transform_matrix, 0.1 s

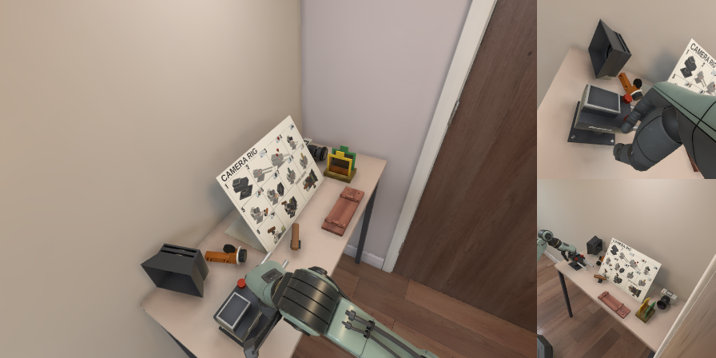R 573 345 111, 0 0 -100, 100 5 0, 10, tips 20 34 148, 22 73 149, 8 53 79, -13 51 70. Base. Camera 311 420 704, 71 -32 -63, -47 -88 -10
matrix: -0.054 0.999 0.003 0.573 0.999 0.054 0.001 0.345 0.001 0.003 -1.000 0.111; gripper: 0.010; thumb: 0.020 0.034 0.148; index: 0.022 0.073 0.149; middle: 0.008 0.053 0.079; ring: -0.013 0.051 0.070
base: 0.000 0.000 0.000

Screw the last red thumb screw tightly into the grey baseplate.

matrix: -0.055 0.998 0.001 0.574 0.998 0.055 0.002 0.351 0.002 0.001 -1.000 0.111; gripper: 0.013; index: 0.022 0.078 0.150
base: 0.000 0.000 -0.001
